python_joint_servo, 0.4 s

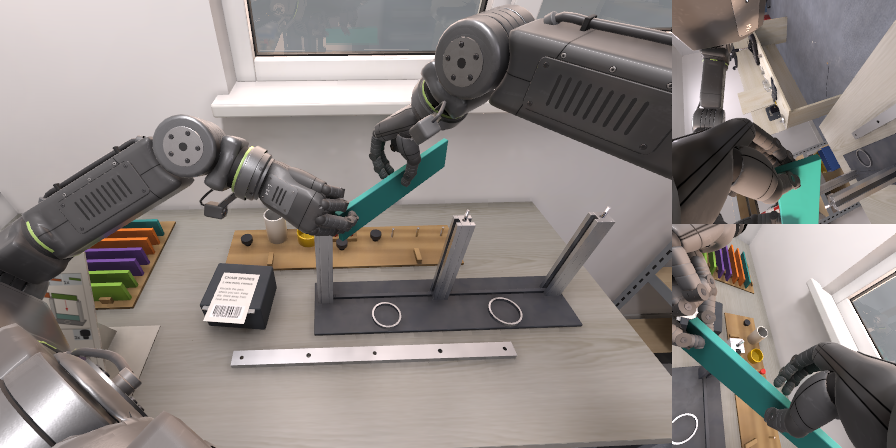R joints 111 -4 -94 67 107 -59 -5, 514 188 342, 11 -8 -99, 28 96 -5, 22, tips 13 22 104, 20 57 105, 6 56 105, -8 34 56, -18 33 50. L joints -1 73 18 132 120 -56 -103, 413 216 320, 77 -38 -51, 44 90 0, 2, tips 14 -31 104, 20 -47 106, 5 -46 105, -9 -36 47, -18 -35 43. Torso joints 677. Base. Head 32 41. Camera 125 47 604, 63 40 -66, 53 -85 0
right.servo_j([1.946, -0.068, -1.642, 1.165, 1.866, -1.025, -0.086])
right.gripper.move(0.022)
right.move_thumb(0.013, 0.022, 0.104)
right.move_index(0.020, 0.057, 0.105)
right.move_middle(0.006, 0.056, 0.105)
right.move_ring(-0.008, 0.034, 0.056)
right.move_little(-0.018, 0.033, 0.050)
left.servo_j([-0.013, 1.270, 0.319, 2.297, 2.099, -0.978, -1.794])
left.gripper.move(0.002)
left.move_thumb(0.014, -0.031, 0.104)
left.move_index(0.020, -0.047, 0.106)
left.move_middle(0.005, -0.046, 0.105)
left.move_ring(-0.009, -0.036, 0.047)
left.move_little(-0.018, -0.035, 0.043)
torso.move(0.677)
base.move(0.000, 0.000, 0.000)
head.move(0.560, 0.723)

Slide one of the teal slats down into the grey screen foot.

right.servo_j([1.945, -0.065, -1.644, 1.168, 1.865, -1.023, -0.085])
right.gripper.move(0.014)
right.move_thumb(0.013, 0.026, 0.104)
right.move_index(0.020, 0.053, 0.105)
right.move_middle(0.005, 0.052, 0.105)
left.servo_j([-0.013, 1.269, 0.320, 2.298, 2.098, -0.978, -1.795])
left.gripper.move(0.000)
left.move_thumb(0.016, -0.069, 0.080)
left.move_index(0.014, -0.022, 0.093)
left.move_middle(0.004, -0.028, 0.093)
left.move_ring(-0.009, -0.037, 0.047)
